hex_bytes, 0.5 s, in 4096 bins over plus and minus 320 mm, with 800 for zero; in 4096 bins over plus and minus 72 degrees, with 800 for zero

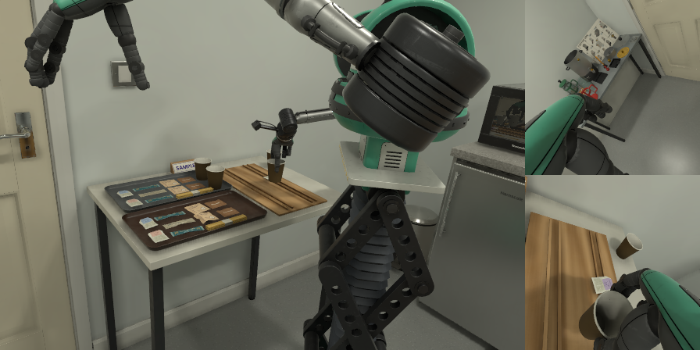R 82 469 1343, 0 100 1, -5 -1 100, 54, tips 15 11 124, 23 80 126, 6 80 125, -10 40 63, -21 39 56. L -212 76 512, -1 100 0, 99 1 15, 96, tips 15 12 123, 21 -106 124, 4 -106 125, -13 -107 122, -28 -104 102. Base. Camera 576, 2 35 93, 100 -7 0

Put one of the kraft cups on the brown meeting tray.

9AE4FE81A8028066627C5800800800800800800800800800800800800800800800800800800800800800000800800800800800800800800800800800800800800800800800800
